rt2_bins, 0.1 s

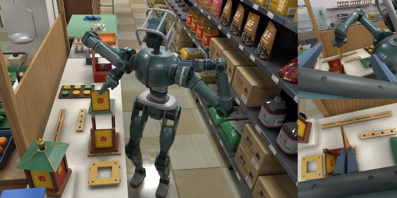R 432 -162 348, 37 -51 -78, -81 -59 0, 3. L 236 233 548, 24 -97 -7, -93 -20 -32, 110. Base. Camera 1482 619 1154, -76 -35 -55, -43 90 4

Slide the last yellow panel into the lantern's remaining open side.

0 129 130 122 127 129 126 255 128 128 128 128 128 128 0 128 128 128
